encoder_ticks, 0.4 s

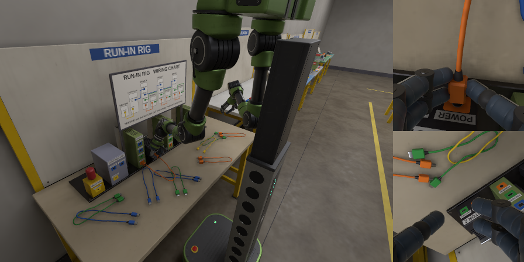R joints 42 -15 125 -20 -86 -100, 344 -450 247, 41 8 -91, 41 87 26, 28, tips 0 -23 146, 12 22 147, -12 22 147. L joints -24 14 61 -35 -81 -56, 533 84 55, 19 -12 -98, 4 99 -11, 12, tips 0 15 145, 12 -14 146, -12 -15 146. Torso joints 821. Base. Camera -253 769 843, 50 -71 -50, -80 -59 5
2530,1873,3467,1822,1068,906,28,0,-23,146,12,22,147,-12,22,147,1776,2205,2740,1646,1124,1408,12,0,15,145,12,-14,146,-12,-15,146,821,0,0,2048

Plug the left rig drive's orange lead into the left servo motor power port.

2528,1874,3465,1821,1068,907,28,0,-23,146,12,23,147,-12,23,147,1779,2212,2731,1645,1129,1410,0,0,-1,138,12,-1,140,-12,-1,140,821,0,0,2048
